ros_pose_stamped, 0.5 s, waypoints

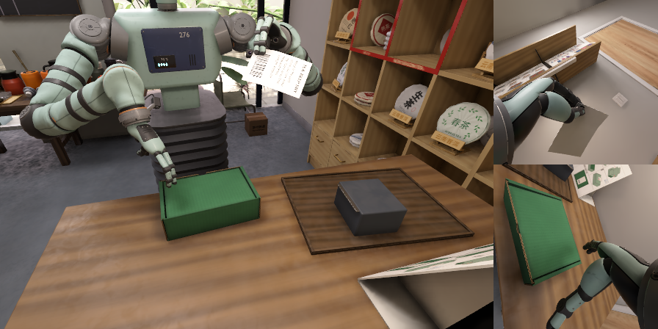R 465 -114 995, -7 -17 -98, 87 47 -14, 81, tips 13 -31 89, 18 110 90, 3 111 91. L 512 129 1251, 74 -50 -45, -37 26 -89, 0, tips 13 -36 103, 17 -43 104, 5 -43 105. Base. Camera 999 -61 1336, -79 26 -55, 32 95 0
right_pose: {position: {x: 0.4647, y: -0.1137, z: 0.9953}, orientation: {x: 0.506, y: 0.857, z: -0.091, w: 0.015}}
right_gripper: {position: 0.0806}
right_thumb: {thumb_x: 0.0126, thumb_y: -0.0311, thumb_z: 0.0890}
right_index: {index_x: 0.0178, index_y: 0.1099, index_z: 0.0897}
right_middle: {middle_x: 0.0035, middle_y: 0.1105, middle_z: 0.0906}
left_pose: {position: {x: 0.5119, y: 0.1288, z: 1.2506}, orientation: {x: -0.395, y: 0.753, z: -0.464, w: 0.247}}
left_gripper: {position: 0.0000}
left_thumb: {thumb_x: 0.0131, thumb_y: -0.0361, thumb_z: 0.1031}
left_index: {index_x: 0.0171, index_y: -0.0432, index_z: 0.1045}
left_middle: {middle_x: 0.0054, middle_y: -0.0432, middle_z: 0.1046}
base: {forward: 0.0000, left: 0.0000, turn_left: 0.000}

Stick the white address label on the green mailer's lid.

right_pose: {position: {x: 0.4647, y: -0.1136, z: 0.9954}, orientation: {x: 0.506, y: 0.857, z: -0.091, w: 0.015}}
right_thumb: {thumb_x: 0.0119, thumb_y: -0.0314, thumb_z: 0.0891}
right_index: {index_x: 0.0173, index_y: 0.1104, index_z: 0.0893}
right_middle: {middle_x: 0.0039, middle_y: 0.1102, middle_z: 0.0908}
left_pose: {position: {x: 0.4849, y: 0.0835, z: 1.2065}, orientation: {x: -0.270, y: 0.804, z: -0.503, w: 0.165}}
left_thumb: {thumb_x: 0.0192, thumb_y: -0.0573, thumb_z: 0.0920}
left_index: {index_x: 0.0162, index_y: -0.0293, index_z: 0.0974}
left_middle: {middle_x: 0.0042, middle_y: -0.0329, middle_z: 0.0985}
base: {forward: 0.0000, left: 0.0001, turn_left: 0.000}
